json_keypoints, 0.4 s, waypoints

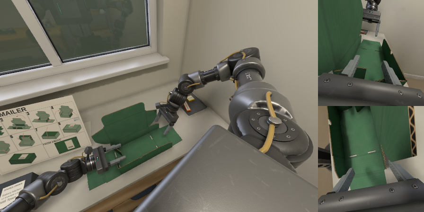R 422 -376 851, 12 46 -88, 97 -25 0, 93. L 455 -126 841, -23 -95 -20, -97 25 -7, 60. Base. Camera 105 -56 1470, 51 -49 -71, -69 -72 0
{"right": {"points": [407.8, -431.6, 957.1, 367.4, -362.6, 851.4, 476.7, -390.4, 851.6]}, "left": {"points": [483.0, -11.6, 865.7, 416.1, -115.5, 838.6, 493.6, -135.8, 844.0]}, "base": [0.0, 0.0, 0.000]}

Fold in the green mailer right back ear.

{"right": {"points": [393.2, -429.5, 912.5, 369.3, -355.1, 812.7, 448.6, -375.0, 812.3]}, "left": {"points": [480.0, -9.1, 850.0, 413.1, -113.2, 822.3, 492.5, -133.2, 827.1]}}
